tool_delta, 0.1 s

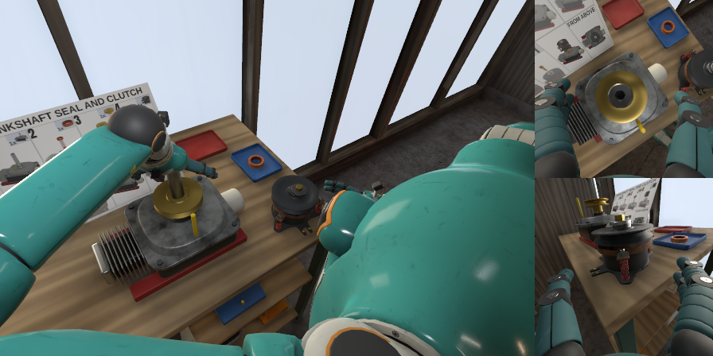R 236 669 561, -100 7 0, 1 6 100, 126, tips 0 -80 142, 12 79 144, -12 78 144. L -163 463 455, -2 85 52, 100 1 1, 126, tips 0 80 142, 12 -79 144, -12 -79 144. Base. Camera 708, 5 71 70, 100 -7 0

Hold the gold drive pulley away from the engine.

R500500500t500499500i500500500m500500500 L489501519500500500500t500501500i500500500m500500500 B500500500
